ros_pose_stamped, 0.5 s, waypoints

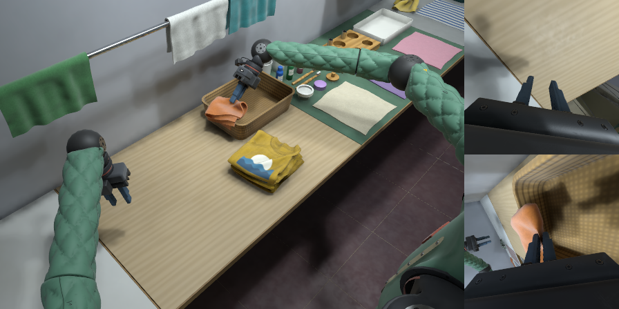R 965 -243 107, 0 71 -70, 0 -70 -71, 7. L 831 343 152, -14 -16 -98, -66 -72 21, 33. Base. Camera 144 620 1027, 48 -51 -71, -71 -70 2
right_pose: {position: {x: 0.9645, y: -0.2426, z: 0.1072}, orientation: {x: -0.923, y: -0.002, z: 0.001, w: 0.385}}
right_gripper: {position: 0.0071}
left_pose: {position: {x: 0.8312, y: 0.3427, z: 0.1516}, orientation: {x: 0.926, y: -0.362, z: -0.036, w: 0.099}}
left_gripper: {position: 0.0326}
base: {forward: 0.0000, left: 0.0000, turn_left: 0.000}

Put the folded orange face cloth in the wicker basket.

right_pose: {position: {x: 0.9704, y: -0.2984, z: 0.0614}, orientation: {x: -0.932, y: 0.002, z: -0.002, w: 0.362}}
right_gripper: {position: 0.0056}
base: {forward: 0.0001, left: 0.0000, turn_left: 0.000}
